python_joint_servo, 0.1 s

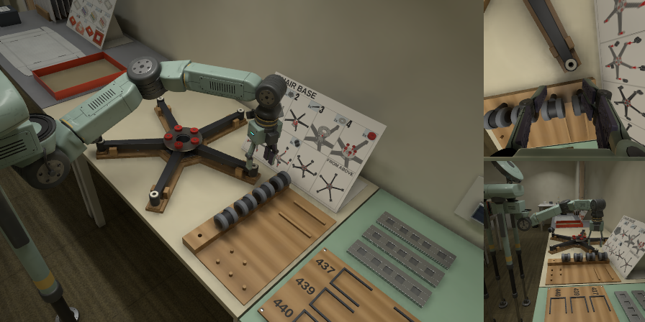R joints -6 111 92 73 70 97 -145, 733 -308 119, -1 4 -100, 98 -21 -2, 61. Torso joints 531. Base. Camera 94 -827 828, 55 51 -66, 71 -70 6
arm.servo_j([-0.101, 1.931, 1.604, 1.265, 1.226, 1.690, -2.526])
arm.gripper.move(0.061)
torso.move(0.531)
base.move(0.000, 0.000, 0.000)

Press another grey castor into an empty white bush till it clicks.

arm.servo_j([0.085, 1.910, 1.676, 0.996, 1.253, 1.708, -2.624])
